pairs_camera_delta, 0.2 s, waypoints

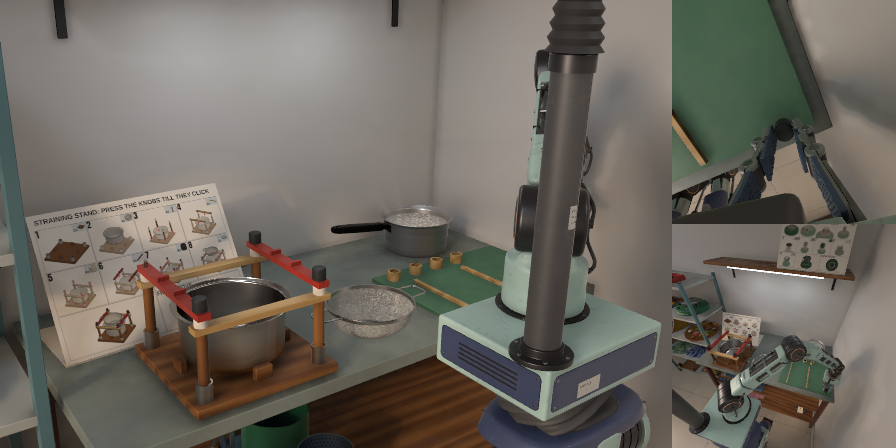R 553 90 1756, 4 94 34, 89 -18 41, 24. Base. Camera 1551, 1 -95 -32

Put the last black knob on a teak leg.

position x=-1 y=+0 z=+0 rotation rx=+0.3 ry=+0.2 rz=-0.5 grip=-24 | base forward=+2 left=+54 turn_left=+0.0
